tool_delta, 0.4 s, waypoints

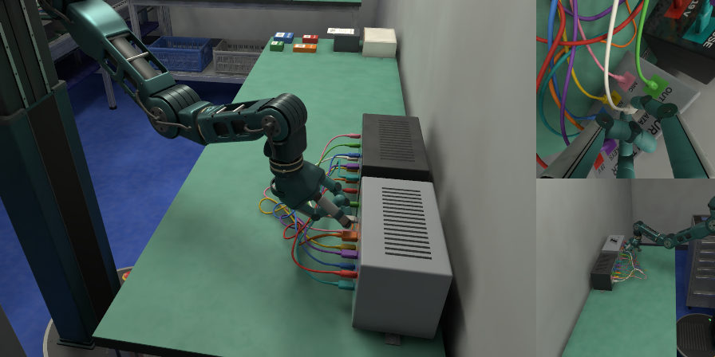R 133 540 665, 71 71 -4, 71 -71 -5, 23, tips 0 29 107, 15 9 154, -11 6 152. Base. Camera 1488, -1 56 83, 100 1 0

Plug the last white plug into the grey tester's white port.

R498509510500500500485t500500499i480489489m517490489 B500500500
